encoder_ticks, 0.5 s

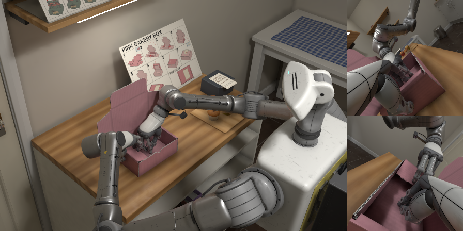R joints 51 29 -46 93 77 -68 -28, 640 -1 877, 0 7 -100, 8 99 7, 0, tips 18 46 130, 27 55 136, 7 53 134, -11 44 66. L joints 41 41 -32 101 90 -63 -51, 644 103 918, 20 -30 -93, 4 95 -29, 50, tips 13 -19 134, 25 -87 135, 6 -85 134, -11 -44 67. Torso joints 723. Base. Camera -237 875 2040, 51 -59 -62, -74 -67 3
2633,2382,1528,3109,2928,1273,1727,0,18,46,130,27,55,136,7,53,134,-11,44,66,2513,2517,1686,3203,3077,1326,1472,50,13,-19,134,25,-87,135,6,-85,134,-11,-44,67,723,0,0,2048

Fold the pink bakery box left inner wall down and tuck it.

2629,2379,1519,3098,2918,1276,1720,0,18,46,130,29,60,137,6,53,134,-11,44,65,2545,2519,1639,3209,3014,1299,1520,28,13,-29,133,25,-82,135,6,-80,134,-11,-44,67,722,0,0,2048
